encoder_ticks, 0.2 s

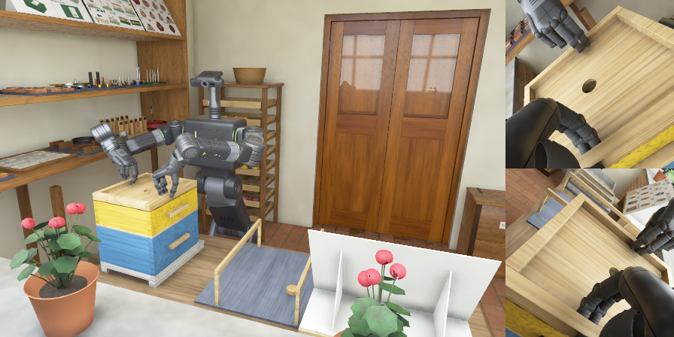R joints 75 28 -48 77 95 -94 -43, 512 -113 324, -1 0 -100, 1 100 0, 12, tips 15 31 124, 25 58 125, 7 58 124, -10 43 56, -22 41 51. L joints 90 25 -73 53 112 -87 -61, 575 128 324, 0 0 -100, 1 100 0, 12, tips 15 -33 124, 24 -60 126, 7 -60 125, -10 -43 56, -22 -42 51. Torso joints 382. Base. Camera 1601 919 785, -88 -39 -27, -41 91 1
2898,2370,1507,2926,3126,977,1553,12,15,31,124,25,58,125,7,58,124,-10,43,56,-22,41,51,3076,2335,1222,2649,3327,1063,1350,12,15,-33,124,24,-60,126,7,-60,125,-10,-43,56,-22,-42,51,382,0,0,2048

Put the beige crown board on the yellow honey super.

2893,2372,1507,2928,3124,980,1551,0,20,65,109,22,44,119,5,42,116,-11,42,56,-21,41,51,3071,2335,1223,2648,3325,1067,1347,0,20,-66,109,20,-43,118,5,-43,116,-11,-42,56,-22,-42,51,382,0,0,2048
